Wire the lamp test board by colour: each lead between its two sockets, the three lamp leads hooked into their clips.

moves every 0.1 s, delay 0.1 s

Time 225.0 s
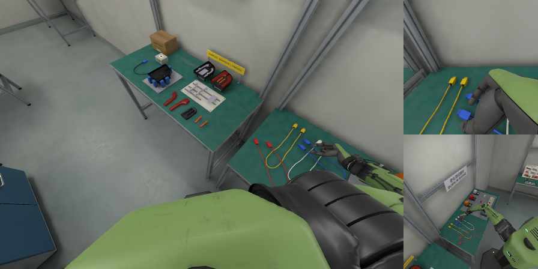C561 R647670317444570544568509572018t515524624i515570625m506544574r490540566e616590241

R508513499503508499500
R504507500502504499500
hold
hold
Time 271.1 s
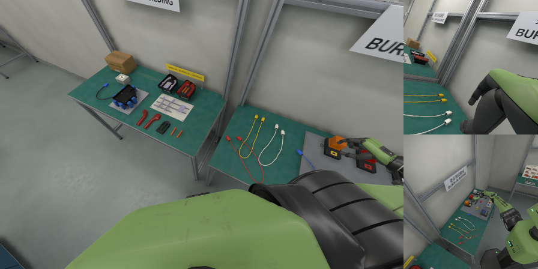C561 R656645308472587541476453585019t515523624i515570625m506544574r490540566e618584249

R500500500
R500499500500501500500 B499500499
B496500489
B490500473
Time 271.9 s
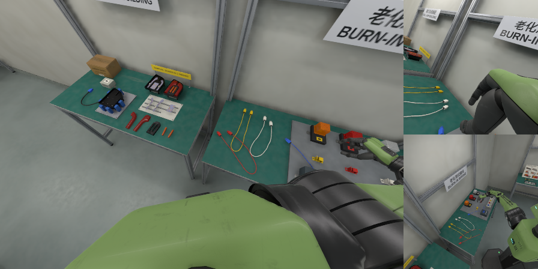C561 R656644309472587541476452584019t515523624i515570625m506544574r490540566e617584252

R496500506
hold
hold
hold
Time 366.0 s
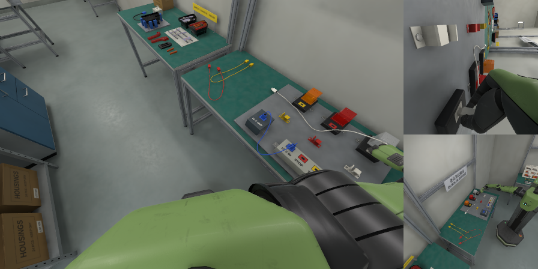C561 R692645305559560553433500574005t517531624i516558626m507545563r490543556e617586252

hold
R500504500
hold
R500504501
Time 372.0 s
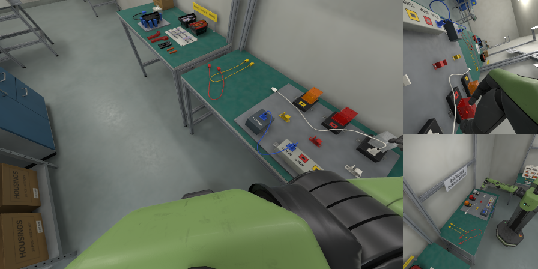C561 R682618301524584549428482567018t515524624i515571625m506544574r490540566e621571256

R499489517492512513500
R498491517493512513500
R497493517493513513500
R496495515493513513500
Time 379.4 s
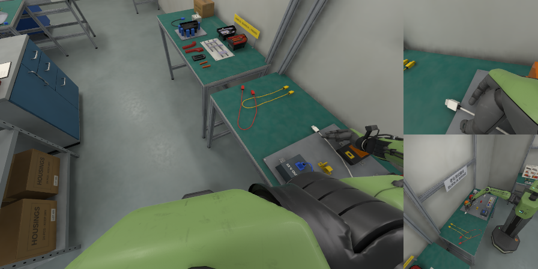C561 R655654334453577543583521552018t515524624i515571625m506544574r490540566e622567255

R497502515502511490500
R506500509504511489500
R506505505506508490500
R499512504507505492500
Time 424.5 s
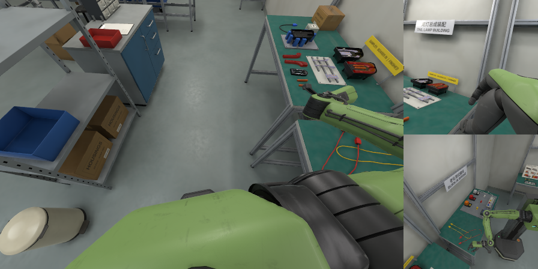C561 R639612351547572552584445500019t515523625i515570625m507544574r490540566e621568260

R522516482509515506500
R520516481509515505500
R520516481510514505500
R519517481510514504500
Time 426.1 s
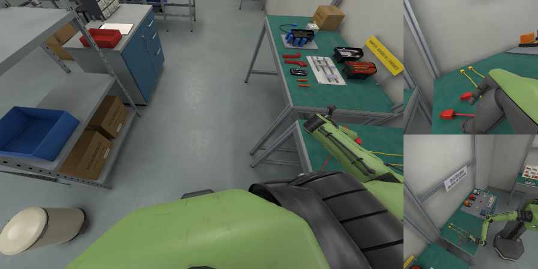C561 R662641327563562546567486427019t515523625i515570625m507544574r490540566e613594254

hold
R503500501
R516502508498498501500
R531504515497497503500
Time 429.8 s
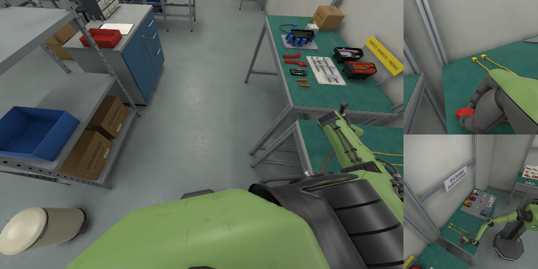C561 R678649336552569550574493433006t519530624i516557625m507544569r490540561e609599263

hold
R500500498m500500497r500501497
R500493499499497497500
R500484500499494494500m500500497r500501498
R503474503498491492500t500516496i503485495r500501498
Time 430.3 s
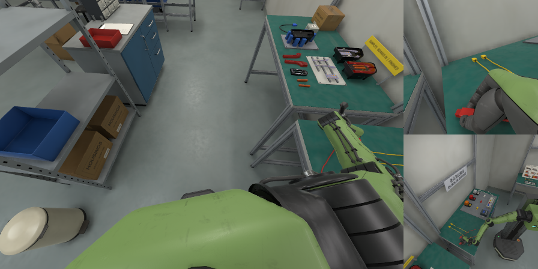C561 R678647335553568550575491435006t517530624i516557625m507544565r490541557e610596261

R506468507497488491500t500510498i502491497m500501498
R509465515497485491500t500508498i501492497r500501499
R510464521498483492500i501492497r500501500
R510464525499482493500
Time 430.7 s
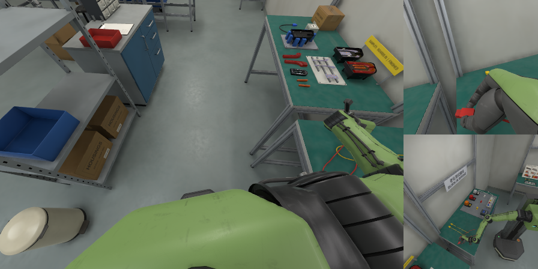C561 R681635340551564558584479449007t517529624i516558625m507545563r490542556e616586258

R509466526498482493500
R507474524497482495500
R505481522496482496500
R504488518496481497500
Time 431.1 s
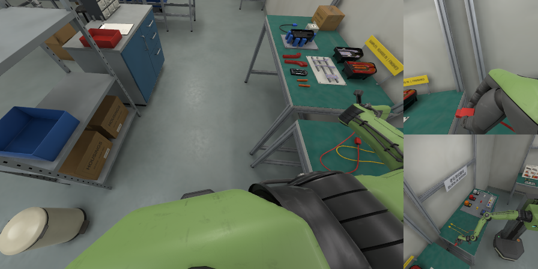C561 R683622351540562567592470473007t517529624i516558625m507545563r490543556e619577259

R504491515496481498500
R503495511496482499500t502509498
R501497509495482499500i501492498
R500498507495481499500
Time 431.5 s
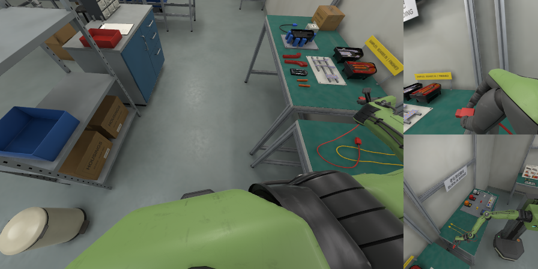C561 R684620357524566572594467499007t518529624i516558625m507545563r490543556e620572260

R499499506495481499500
R498500503495482499500t500508498
R496499500496482499500
R495499497496481499500
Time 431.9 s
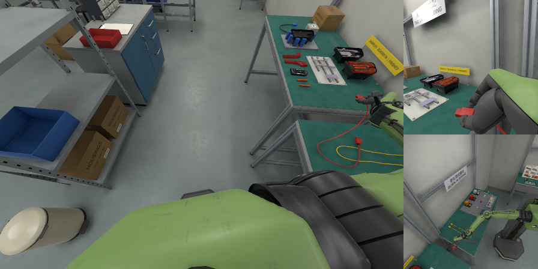C561 R683619359506571571590466526007t519530624i516558626m507545563r490543556e620569260

R494499494496481499500
R493500492496481499500
R492498491496481499500
R490498488496481498500
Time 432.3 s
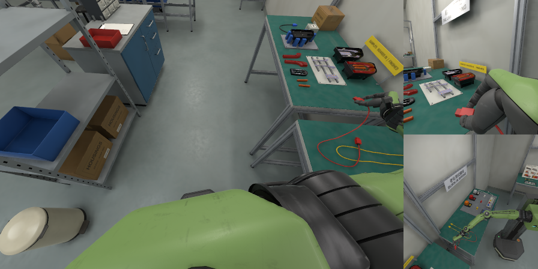C561 R680619356489575566579467551007t519530624i516558626m507545563r490543556e621569260

R488498486496481498500
R487497484497481499500
R487496482497481499500
R486496481497481499500
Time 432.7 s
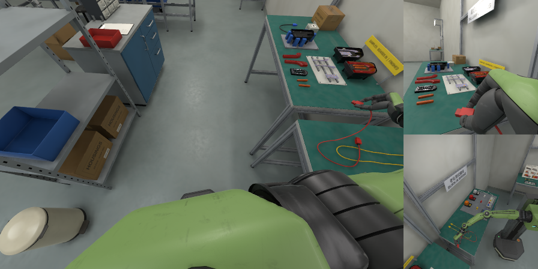C561 R675619350474578557562468572007t519530624i516558626m507545563r490543556e621568260

R485496480497481498500
R484496479497481498500
R483495477497481499500
R482494476498481499500t500510497i501490496
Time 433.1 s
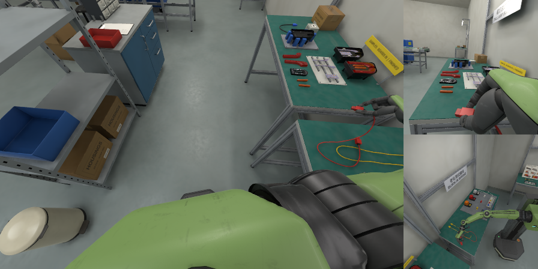C561 R669617341463581545540470587007t518530624i516558626m507545563r490543556e621566260

R483494478498482499500t500512497i502488496
R489496486499488499500t500514496i502486495
R495498494499495500500t501516495i503485494
R498499499t500513496i502486495
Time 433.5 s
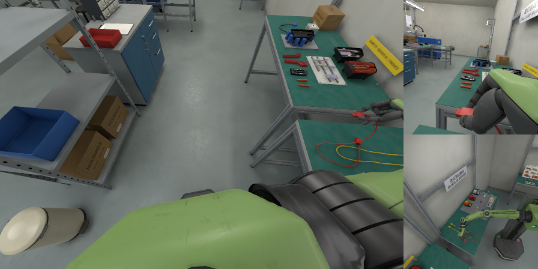C561 R663616333456583535521472594006t519530624i516558626m507545563r490543556e621566260

Rt500508498i501492497
hold
hold
hold
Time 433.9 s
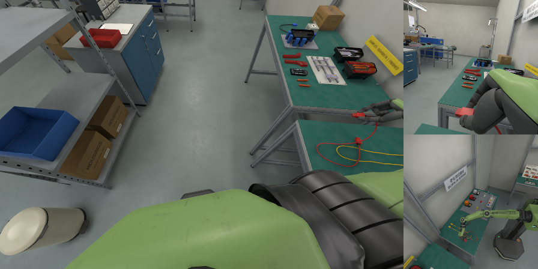C561 R663615333455583534521472594007t519530624i516558625m507545563r490543556e621566260

hold
hold
R499498500
R499494500e500494500
R499491500e500490500
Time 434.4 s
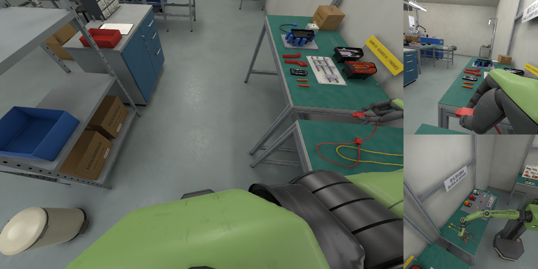C561 R663615333455583534521472594007t519530624i516558625m507545563r490543556e621565260

R499492500
hold
hold
hold
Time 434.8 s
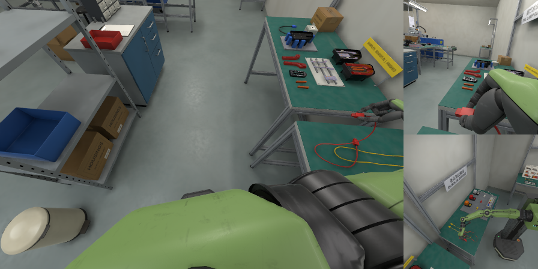C561 R663616333455583534521472594007t519530624i516558625m507545563r490543556e621566260

hold
hold
B499500496
R500500500 B495500487
B490500474
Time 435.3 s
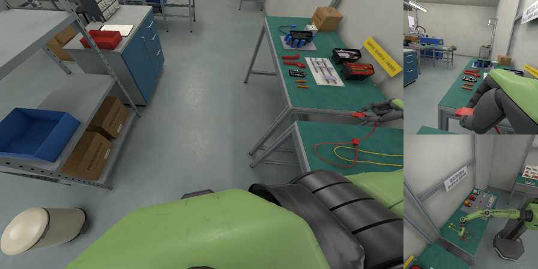C561 R663616333455583534521472594007t519530624i516558625m507545563r490543556e621565260

R501499497 B484501460
R501499496 B480501448
R501499497 B476501439
R500499498 B473502432
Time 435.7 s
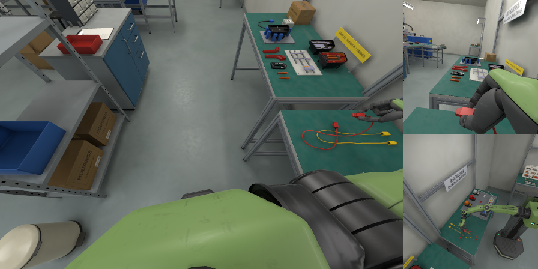C561 R663616333455583534521472594007t519530624i516558625m507545563r490543556e621566260

R500499499 B470502425
B468502421
B468502421
B469502420
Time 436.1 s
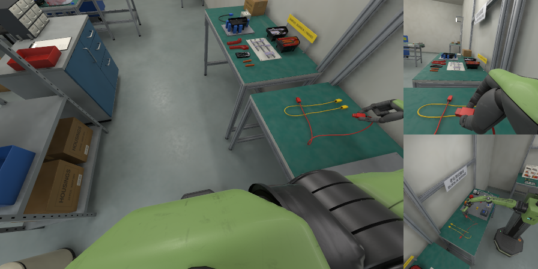C561 R663616333455583534521472594007t519530624i516558625m507545563r490543556e621566260

B470502423
B472502429
B475502437
B479501447
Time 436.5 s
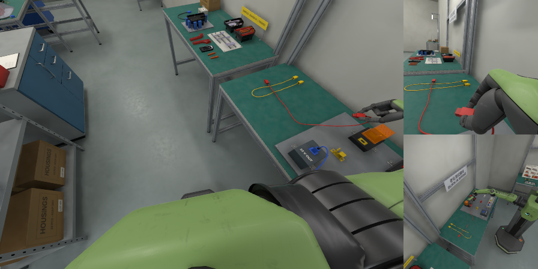C561 R663616333455582535521472594007t519530624i516558625m507545563r490543556e621566261

R499500502 B483501458
R498500503 B488501470
B494501484
R498500503
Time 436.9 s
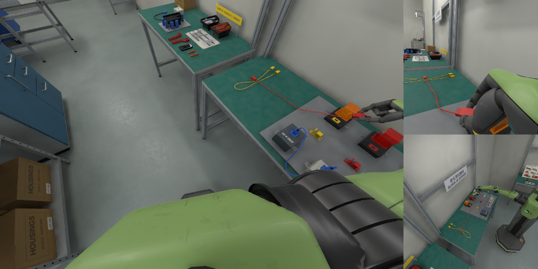C561 R663616333455582535521472594007t519530624i516558625m507545563r490543556e621566261

hold
hold
hold
hold
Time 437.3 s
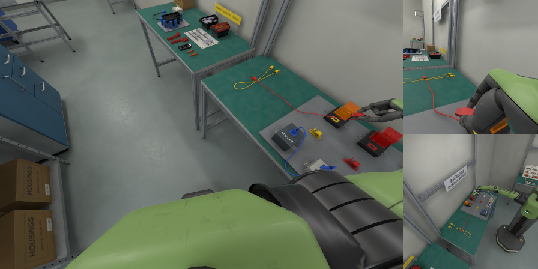C561 R663616333455583534521472594007t519530624i516558625m507545563r490543556e621566260

R506498495501497493500 B500500500
R512498491501495486500
R515497488501493482500
R516497488501493482500
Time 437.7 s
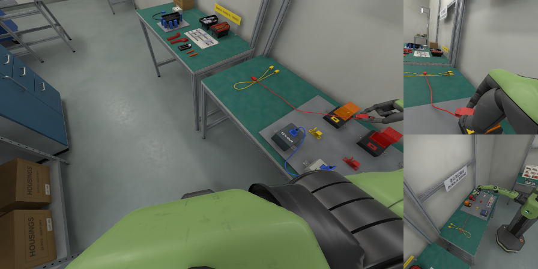C561 R667615330467588533510469594007t519530624i516558625m507545563r490543556e621565261

R515497489502493482500
R515497489501493482500
R515497489501492482500
R514497489501492482500
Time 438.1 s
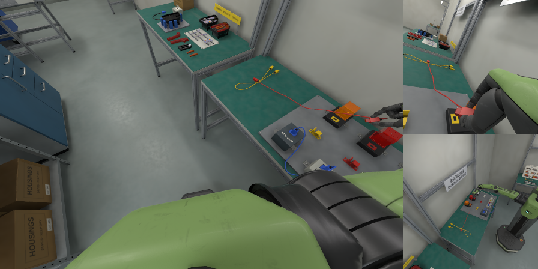C561 R674614326487594532492466594007t519530624i516558625m507545563r490543556e621564261

R514498489501492482500
R515498489501493483500
R515499489501493483500
R514500488501492482500
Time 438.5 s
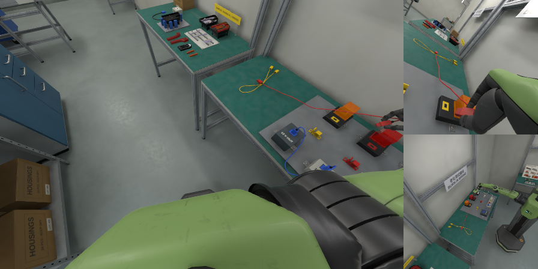C561 R681614321506594534474469591007t519530624i516558625m507545563r490543556e621564261

R514501488501492482500
R514502488500492483500
R513505488500493483500
R513508487500492483500
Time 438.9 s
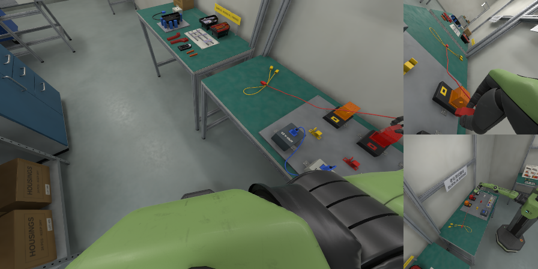C561 R687614317525590536457477587007t519530624i516558625m507545563r490543556e621565260

R511514487501492482500
R509520489501492482500
R506526492501492483500
R504530493501492484500
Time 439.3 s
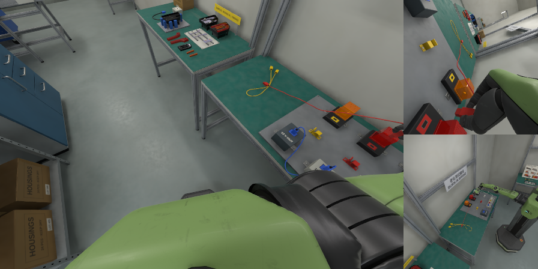C561 R692622312542581541443488581007t519530624i516558625m507545563r490543556e621569257

R501530496501494486500
R500527498501496489500
R499517500
R499506500
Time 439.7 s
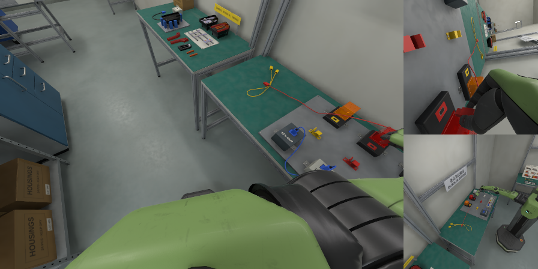C561 R693632311551573545436497577007t519530624i516558625m507545563r490543556e620574254

hold
hold
hold
R500511499500502500500
R499520499500504499500
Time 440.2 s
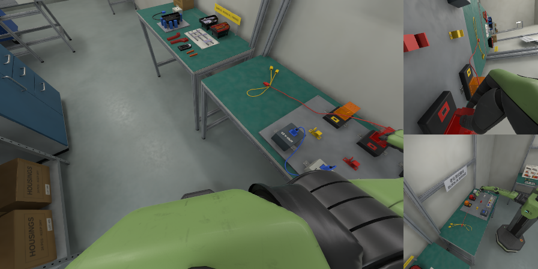C561 R693632311551573545437497577007t519530624i516558625m507545563r490543556e620575254

R499517499500504500500
R500506500
hold
hold
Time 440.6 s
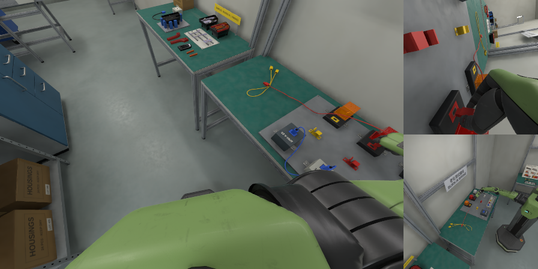C561 R693638311553573543440497580007t519530624i516558625m507545563r490543556e620577253

R499501500t499509498i501492498
R499503501
R499504501
R499503500500500499500
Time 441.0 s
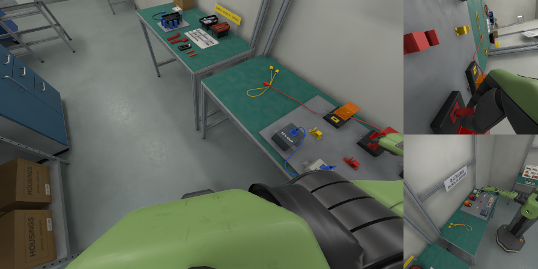C561 R692639311553573543440497580007t518530624i516559626m507545563r490543556e620577253

R500503500
R500503500
R500502500500501500500
R500503500
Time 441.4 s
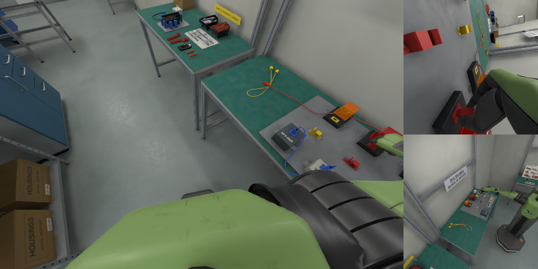C561 R693640311554572542441498580006t517530624i516559626m507545563r490543556e620578252

Rt501510497i502489496
Rt502511497i502487496
Rt502513496i502486495
Rt503515495i503484494
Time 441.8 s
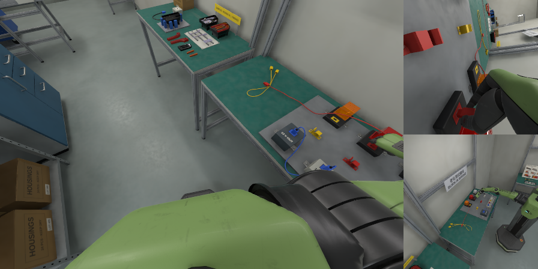C561 R693640311555572542441498581006t517531624i516559626m507545563r490543556e620578252

Rt503520493i504479492
Rt504526490i505474488
Ri504473487
R501503499t503526490i503470486
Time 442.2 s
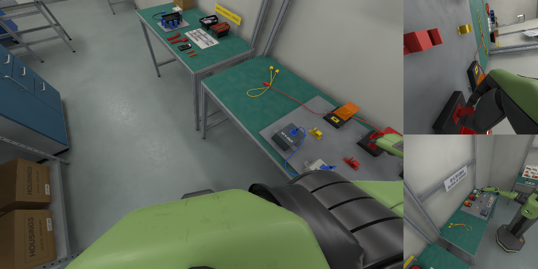C561 R693640311555572542441498581005t517532624i517558626m507545563r490543556e620578252

R501503498t504527489i505471486
R500503498
R500504499i505472487
R500504499500501499500
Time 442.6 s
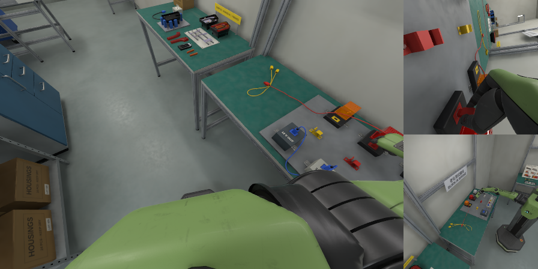C561 R693640311554572542441497580005t517532624i516558626m507545563r490543556e620578252

R500504499
R501504499
R501505499
hold
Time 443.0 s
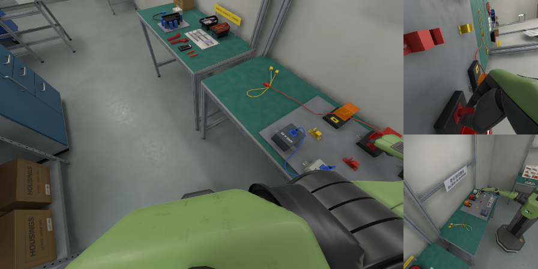C561 R693641311556572542441498581005t518532624i517559626m507545563r490543556e620578252

hold
hold
hold
R501505498499501500500
R501507497
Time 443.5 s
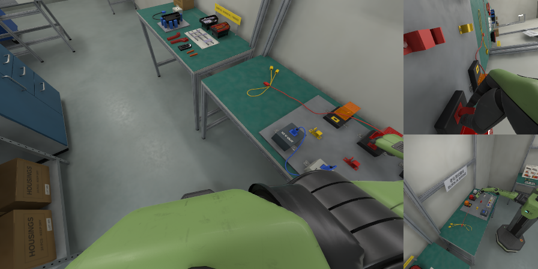C561 R693641311555572542441498581005t518532624i517559626m507545563r490543556e620578252

hold
Rt505526490
hold
hold
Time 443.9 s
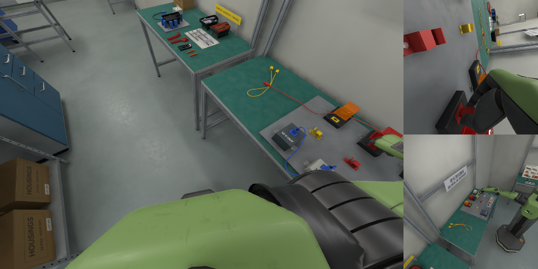C561 R693641311556572542441498581004t518533624i516559626m507545563r490543556e620578252

R501504498t502513496i502485495
R500502499500500501500t499500500i500499500
R500501500t500498500i500501500
R500498500500500501500t500497500i500502500
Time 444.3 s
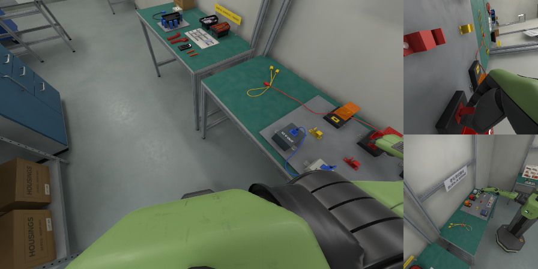C561 R693641311555572542441498581007t517531624i516561627m507545563r490543556e620578252

R501488500500499501500t500496499i500503499
R502480500500498502500t500496500i500503500
R502483500t500499500i500503499
Rt500501500m500500501
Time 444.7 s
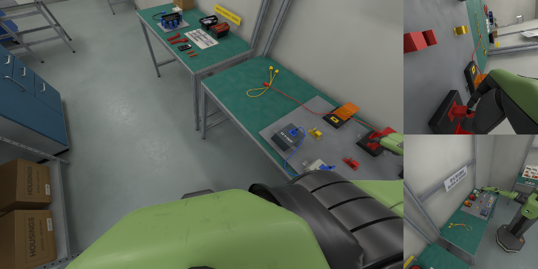C561 R693636311553573543440497580013t517527624i516564626m507545563r490543556e620576253

Rt499502500i499502499m500499505r500498505
Ri499501500m500498507r500499505
Rt498500501m499498508r500499505
Rt499501501i500496500m499500507r500499507
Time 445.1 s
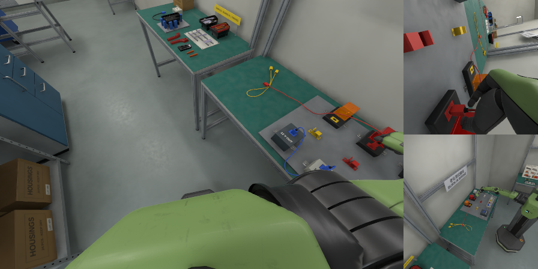C561 R693636311553573543440496580011t516529624i515566626m507543569r490542561e620576253

R500500500t499508501i500495500
R501500500t499505500i500494500r500499504
Rt499505500i500495500
Rt500504499i501496499
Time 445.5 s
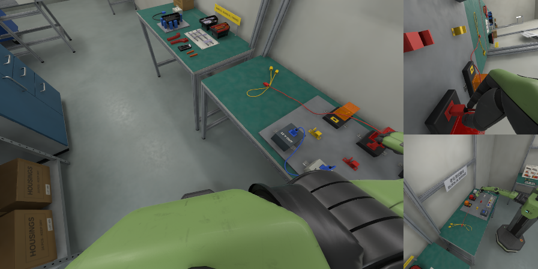C561 R693636311553573543440497580003t515534625i516560626m506544574r490540566e620576253

R500500500t501512496i502488496m500500498r500500498
R500501500t500504499i500496499m500500501r500500499
R500505500500500499500t501510496i502488496m500500498r500500498
R500507499500501499500t502518492i504480491m500500497r500500497
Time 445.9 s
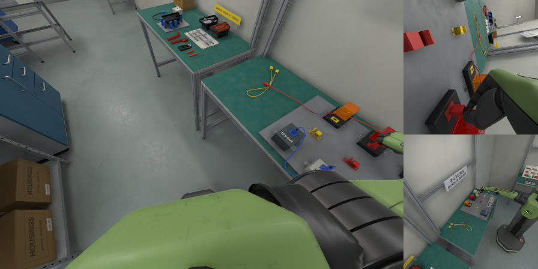C561 R694636311553573543440497580000t515540623i516555625m506544574r490540565e620576253

R500509499500502499500t503521490i504477489
R500511498499502499500t503520491i504478489m500500497r500500497
R501511498t503518493i504480491m500500497r500500497
Rt503513495i503482492m500500497
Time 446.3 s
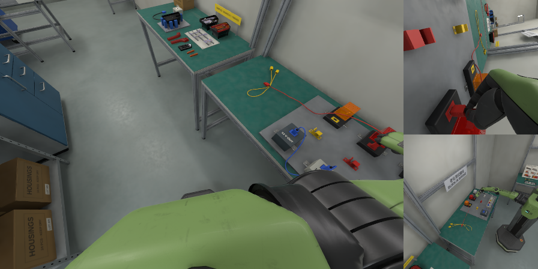C561 R694638311556572542441498581000t514545621i517554624m506544569r490540561e621577253

Rt503511496i503483493m500500497r500500497
Rt504508497i503485494m500500497r500501497
R502509496t503504499i502488496m500500497
R502510495t503500501i501492498m500500497r500501498
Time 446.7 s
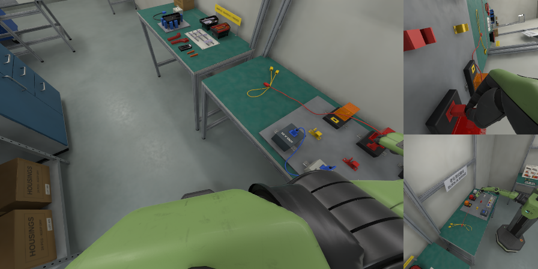C561 R694637311556572542441498581000t513545621i517555625m506544566r490541558e621577253

R502512494499501500500t502498501i500494498r500501499
R503514493i501495499
R503514494t503498501i501495499m500500501r500501501
Ri501496499m500500503r500500503
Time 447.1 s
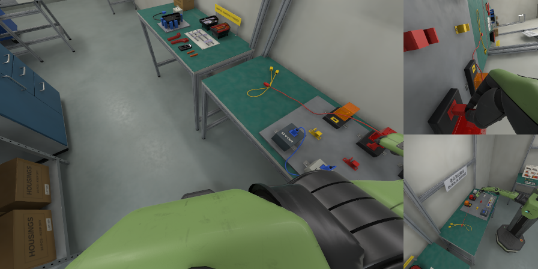C561 R695637310556571542441498581000t514542623i516558626m506544564r490542557e621577253

Rt502497501i501497499m500500504r500499504
Rt501497501m500500505r500499504
R500509497i501496499m500500502r500499503
R500505499t500495501i500499499m500500502r500499503
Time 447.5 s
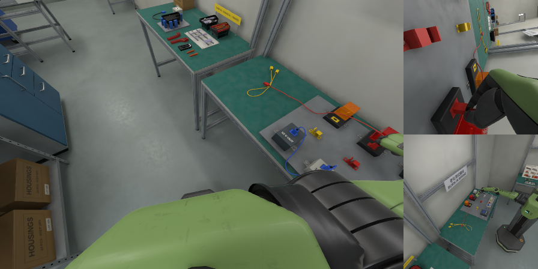C561 R695638310556571542442498581000t515539624i515559626m506544569r490541561e621577253

R500500500499499502500t500489501i500505500m500500502r500499504
R497497499499498503500t500486500i499510499m500501503
R494492496500496504500t500488500i499511499m500500502r500500503
R489486492500493506500i499510500m500500502
